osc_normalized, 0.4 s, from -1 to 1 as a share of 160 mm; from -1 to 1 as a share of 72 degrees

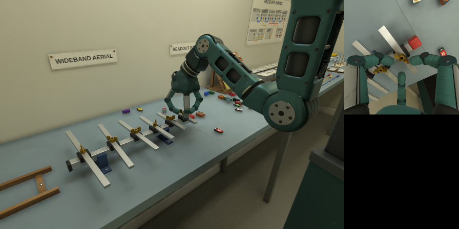R 348 114 72, 0 0 -100, -76 -65 0, 37, tips 0 -26 136, 23 14 137, -23 13 136. Base. Camera -196 384 368, 83 -34 -44, -38 -92 0

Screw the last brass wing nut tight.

[0.142, -0.127, 0.002, 0.000, 0.000, 0.000, 0.51, 0.000, 0.000, 0.000, 0.000, 0.000, 0.000, 0.000, 0.000, 0.000, 0.000, 0.000, 0.000]
